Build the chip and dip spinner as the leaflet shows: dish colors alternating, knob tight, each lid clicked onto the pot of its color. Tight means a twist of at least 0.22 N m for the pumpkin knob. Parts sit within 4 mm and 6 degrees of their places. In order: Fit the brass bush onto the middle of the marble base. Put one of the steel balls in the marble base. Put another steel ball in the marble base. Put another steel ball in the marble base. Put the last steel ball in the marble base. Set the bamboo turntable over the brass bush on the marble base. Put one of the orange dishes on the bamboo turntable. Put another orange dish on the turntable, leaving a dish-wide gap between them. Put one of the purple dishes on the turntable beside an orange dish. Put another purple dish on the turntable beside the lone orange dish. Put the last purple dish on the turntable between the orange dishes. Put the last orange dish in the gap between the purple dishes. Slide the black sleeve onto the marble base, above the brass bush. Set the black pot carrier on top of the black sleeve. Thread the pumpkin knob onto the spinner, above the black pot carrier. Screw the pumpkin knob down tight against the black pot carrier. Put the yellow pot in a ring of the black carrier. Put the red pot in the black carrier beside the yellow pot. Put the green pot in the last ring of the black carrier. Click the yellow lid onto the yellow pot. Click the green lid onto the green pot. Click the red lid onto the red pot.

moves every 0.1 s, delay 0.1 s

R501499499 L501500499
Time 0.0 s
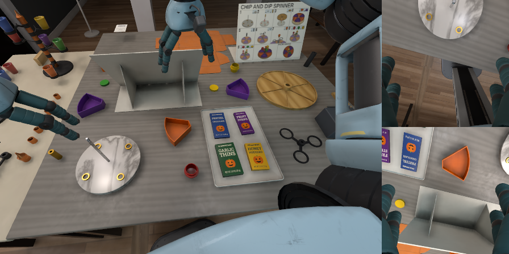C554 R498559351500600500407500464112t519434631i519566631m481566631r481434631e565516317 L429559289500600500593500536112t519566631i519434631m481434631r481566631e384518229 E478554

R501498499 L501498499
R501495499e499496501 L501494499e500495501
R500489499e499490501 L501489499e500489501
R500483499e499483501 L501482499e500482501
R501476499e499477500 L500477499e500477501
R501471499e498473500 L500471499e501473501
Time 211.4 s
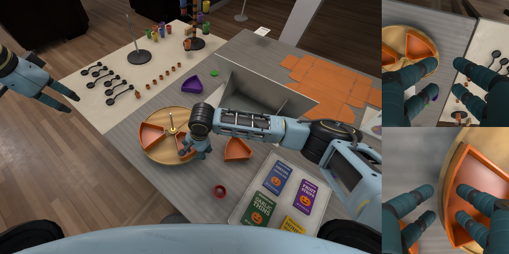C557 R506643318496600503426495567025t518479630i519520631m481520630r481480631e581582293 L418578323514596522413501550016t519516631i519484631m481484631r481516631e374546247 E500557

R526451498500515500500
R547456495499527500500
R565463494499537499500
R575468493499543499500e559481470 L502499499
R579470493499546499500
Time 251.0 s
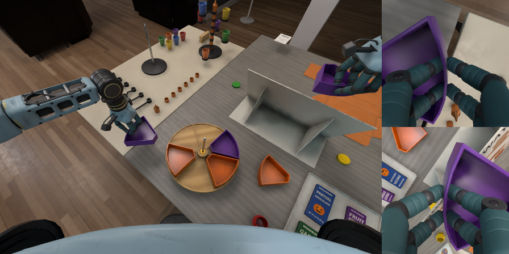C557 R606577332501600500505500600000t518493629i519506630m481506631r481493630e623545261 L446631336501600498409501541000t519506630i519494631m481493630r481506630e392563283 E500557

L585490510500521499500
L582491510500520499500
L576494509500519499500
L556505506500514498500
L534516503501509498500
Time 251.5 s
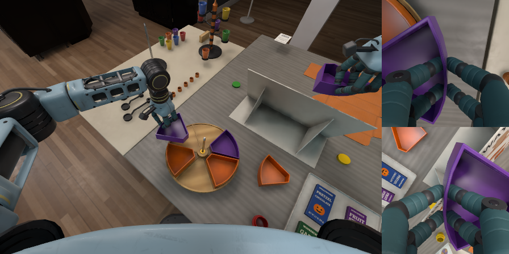C557 R606576332501600500505500600000t518493629i519506630m481506631r481493630e623545261 L479628341500600497424502565000t519506630i519494631m481493630r481506630e416565299 E500557

L515517501
L504512500501502499500
hold
hold
hold
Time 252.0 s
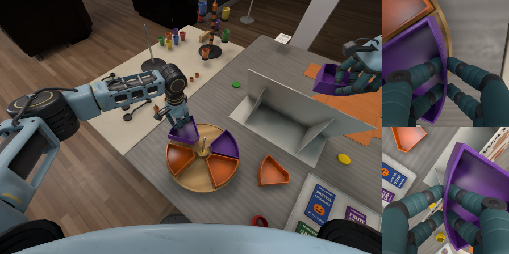C557 R606576332501600500505500600000t518493629i519506630m481506631r481493630e623545261 L488633342501600497430503571000t519506630i519494631m481493630r481506630e424567301 E500557

hold
hold
hold
L497499498
L497499498
hold
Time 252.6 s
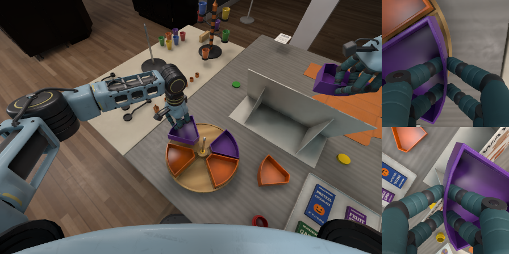C557 R606576332500600500505500600000t518493629i519506630m481506631r481493630e623545261 L488633342501600498430502571000t519506630i519494631m481493630r481506630e424567301 E500557

Lt499471480m500541462
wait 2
L498502498498499499500
L498506498496499498500
L498514497e503505499
L498521498498499498500e504507499
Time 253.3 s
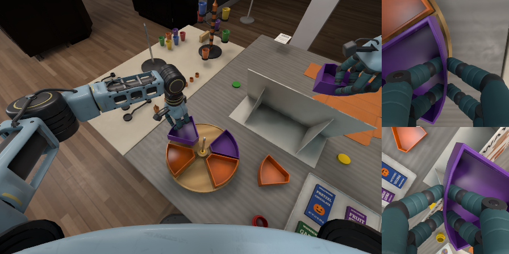C557 R606576332500600500505500600000t518493629i519506630m481506631r481493630e623545261 L487634341502600496430504571000t518506630i519494631m481493630r481506630e423568300 E500557

L499525498
L499525499
L499520499
L499514498
L499508499
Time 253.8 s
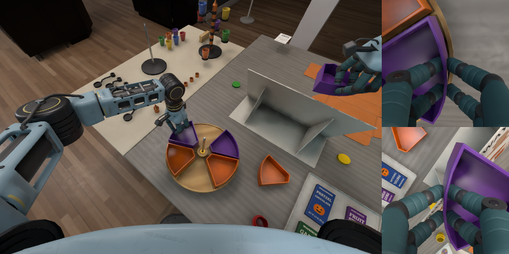C557 R606576332500600500505500600000t518493629i519506630m481506631r481493630e623545261 L487643341503600494429507570000t518506630i519494631m481493630r481506630e425571300 E500557

hold
hold
hold
hold
hold
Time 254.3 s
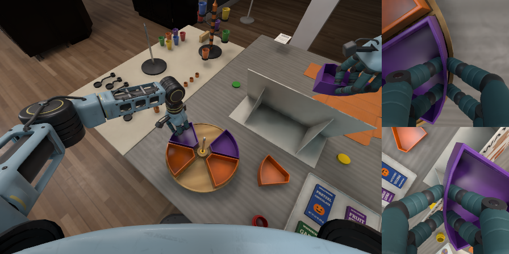C557 R606576332500600500505500600000t518493629i519506630m481506631r481493630e623545261 L487645341503600494429506570000t518506630i519494631m481493630r481506630e425572300 E500557

hold
hold
Lt500474484i500540468m500537469r500464471
Lt500489495i500519490m500518490r500483491
Lt500501500i500499500m500499500r500501500
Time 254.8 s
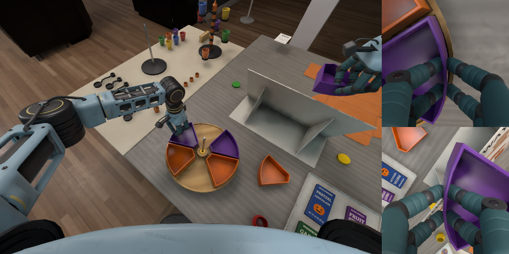C557 R606576332500600500505500600000t518493629i519506630m481506631r481493630e623545261 L487645341503600494429506570000t518506631i519493631m481493630r481506630e425572300 E500557

Lt500503500i500497500m500497500r500503500
Lt500505500i500496500m500496500r500505500
Lt500508500i500491499m500492500r500508500
Lt500508500m500492500r500509500
Lt500505500i500495499m500496500r500505500
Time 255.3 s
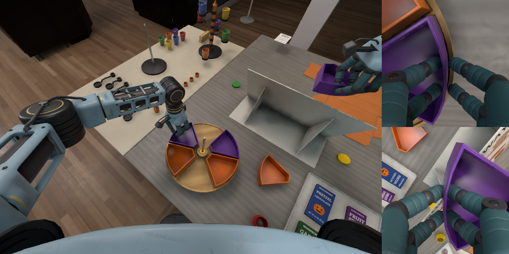C557 R606577332500600500505500600000t518493629i519506630m481506631r481493630e623545261 L487645341503600494429507570010t518513631i519487631m481487631r481512630e425572299 E500557

R498498498 Lr500502501
R487499493 L499489499
R472499486501502500500 L499477499
R452499477501503500500 L495461497500501500500
R438498469501504500500 L490449495501503499500m500500501
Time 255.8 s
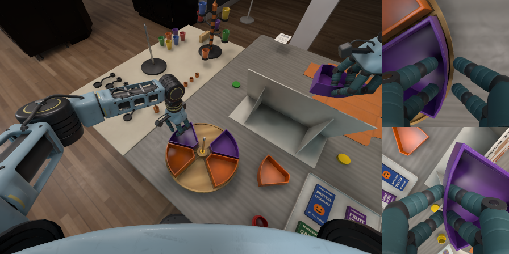C557 R601577330501600500506500600000t518493629i519506630m481506631r481493630e623545260 L487641341503600494429507570016t518516631i519484631m481484630r481516631e425571299 E500557

R428498464501504500500 L476445487502508498500
R423499462501504500500 L461445479504514497500e449474486
R420499461501504500500 L448448473505519496500
R419499460501504500500 L441449469505521495500
R420499460501504501500e484495533 L439450469505522495500
